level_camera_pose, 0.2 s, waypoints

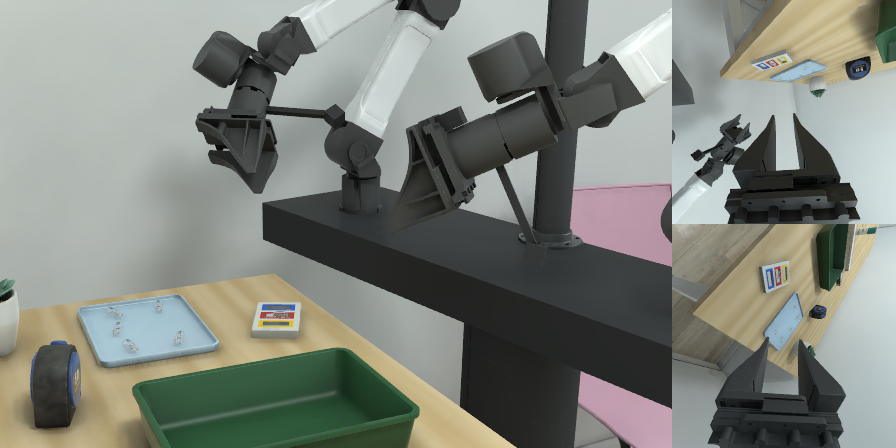R -107 244 1162, -18 63 -76, -16 -78 -61, 40. L 75 250 946, -86 45 23, -29 -6 -96, 24. Camera 1197, 0 26 97, 100 -1 0
R473561540482563424484422439040 L519562486414545523471494404024

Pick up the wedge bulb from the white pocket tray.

R473561538489563423518426436040 L511565490415549518476495403024
